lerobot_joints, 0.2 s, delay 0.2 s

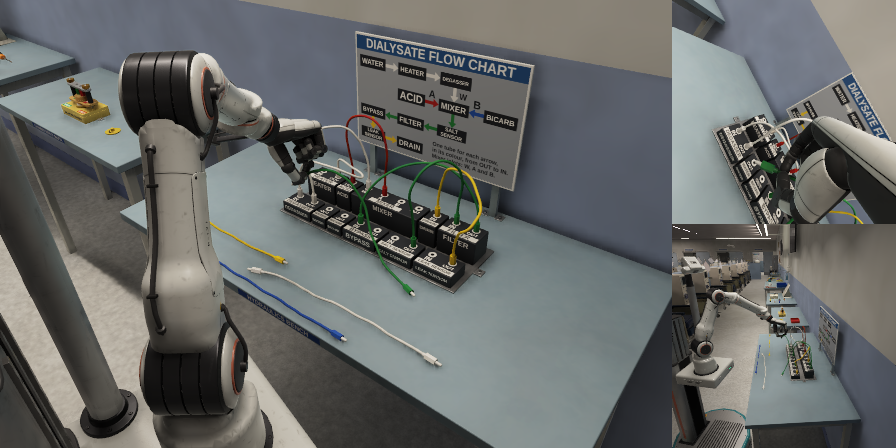R joints -55 19 103 -69 39 47, 526 471 179, 28 -21 -94, 80 59 11, 0, tips 25 56 155, 26 75 156, 9 64 89, -15 61 80, -31 60 72. Torso joints 524. Base. Camera -34 -521 836, 44 69 -57, 82 -56 -5
{"j1.pos": -55.3, "j2.pos": 18.5, "j3.pos": 102.9, "j4.pos": -69.1, "j5.pos": 39.1, "j6.pos": 47.3, "grip.pos": 0, "thumb_x.pos": 25.2, "thumb_y.pos": 56.1, "thumb_z.pos": 154.9, "index_x.pos": 26.5, "index_y.pos": 74.9, "index_z.pos": 156.3, "middle_x.pos": 9.2, "middle_y.pos": 64.0, "middle_z.pos": 88.7, "ring_x.pos": -14.6, "ring_y.pos": 60.7, "ring_z.pos": 79.6, "little_x.pos": -31.1, "little_y.pos": 59.6, "little_z.pos": 72.3, "t1.pos": 524.2, "forward.pos": 0.0, "left.pos": 0.0, "turn_left.pos": 0.0}

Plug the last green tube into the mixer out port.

{"j1.pos": -48.1, "j2.pos": 14.5, "j3.pos": 106.7, "j4.pos": -83.0, "j5.pos": 37.4, "j6.pos": 38.5, "grip.pos": 0, "thumb_x.pos": 27.5, "thumb_y.pos": 74.2, "thumb_z.pos": 144.4, "index_x.pos": 30.4, "index_y.pos": 57.8, "index_z.pos": 145.6, "middle_x.pos": 9.2, "middle_y.pos": 63.8, "middle_z.pos": 89.0, "ring_x.pos": -14.9, "ring_y.pos": 61.2, "ring_z.pos": 79.3, "little_x.pos": -30.1, "little_y.pos": 58.9, "little_z.pos": 72.6, "t1.pos": 524.1, "forward.pos": 0.0, "left.pos": 0.0, "turn_left.pos": 0.0}
